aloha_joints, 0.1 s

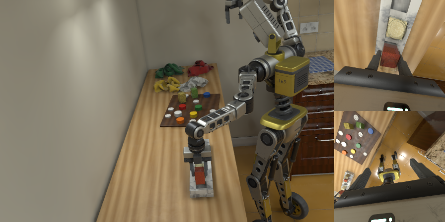R joints 155 10 -124 55 151 -115 39, 390 -103 518, 0 0 -100, 0 -100 0, 110. L joints 93 128 -92 44 -92 89 -129, -105 759 105, 0 0 -100, -71 -71 0, 43. Torso joints 474. Base. Camera -936 1505 974, 72 -54 -45, -64 -75 -13
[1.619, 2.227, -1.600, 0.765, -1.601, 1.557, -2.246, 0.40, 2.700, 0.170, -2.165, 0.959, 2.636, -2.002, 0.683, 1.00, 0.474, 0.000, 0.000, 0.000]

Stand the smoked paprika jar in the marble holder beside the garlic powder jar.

[1.621, 2.232, -1.603, 0.772, -1.601, 1.555, -2.236, 0.30, 2.700, 0.171, -2.165, 0.960, 2.636, -2.002, 0.683, 1.00, 0.474, 0.000, 0.000, 0.000]
